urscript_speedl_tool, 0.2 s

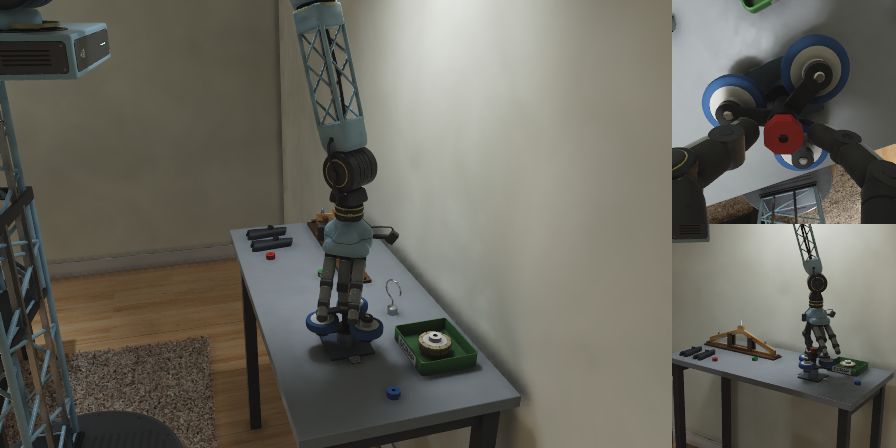R 30 611 1107, 0 100 0, -18 0 -98, 43, tips 0 -34 176, 30 124 157, 0 32 178, -30 125 157. Camera 743, 0 38 93, 100 -1 0

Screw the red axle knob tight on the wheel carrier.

speedl(in_tool([-0.001, -0.002, 0.001, 0.01, 0.04, -1.99]), a=5)
rq_move(184)
set_thumb([0.000, 0.000, 0.000])
set_index([0.000, 0.000, 0.000])
set_middle([0.000, 0.000, 0.000])
set_ring([0.000, 0.000, 0.000])
